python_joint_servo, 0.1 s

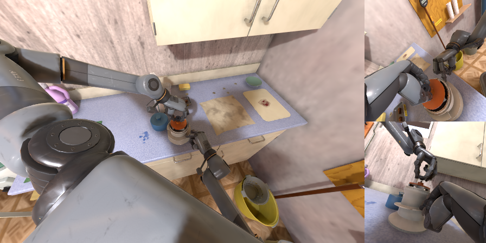R joints 0 15 -55 90 -20 14 47, 409 168 62, 21 80 -56, 53 39 76, 0, tips 24 44 80, 24 49 124, 6 44 75, -13 40 67. L joints 62 105 -91 122 -57 27 129, 420 235 167, -1 0 -100, -58 82 1, 20, tips 16 -27 124, 25 -60 125, 6 -65 125, -14 -43 56. Torso joints 779. Base. Head 30 54. Camera 112 36 644, 51 29 -81, 50 -87 0
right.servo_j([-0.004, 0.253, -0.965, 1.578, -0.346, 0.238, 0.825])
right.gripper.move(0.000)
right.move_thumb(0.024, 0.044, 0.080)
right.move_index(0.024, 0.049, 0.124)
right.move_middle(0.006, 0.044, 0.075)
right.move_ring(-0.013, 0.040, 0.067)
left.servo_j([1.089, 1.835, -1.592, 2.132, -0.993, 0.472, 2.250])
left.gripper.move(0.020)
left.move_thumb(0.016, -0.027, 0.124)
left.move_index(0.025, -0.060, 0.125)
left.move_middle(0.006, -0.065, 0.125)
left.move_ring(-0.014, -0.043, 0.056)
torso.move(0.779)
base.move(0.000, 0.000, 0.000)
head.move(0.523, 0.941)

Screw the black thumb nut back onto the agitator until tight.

right.servo_j([-0.003, 0.248, -0.965, 1.567, -0.345, 0.237, 0.821])
right.move_index(0.024, 0.045, 0.123)
right.move_middle(0.006, 0.043, 0.075)
left.servo_j([1.082, 1.829, -1.592, 2.122, -0.967, 0.470, 2.226])
left.gripper.move(0.004)
left.move_thumb(0.017, -0.040, 0.121)
left.move_index(0.025, -0.054, 0.123)
left.move_middle(0.006, -0.058, 0.122)
left.move_ring(-0.013, -0.043, 0.056)
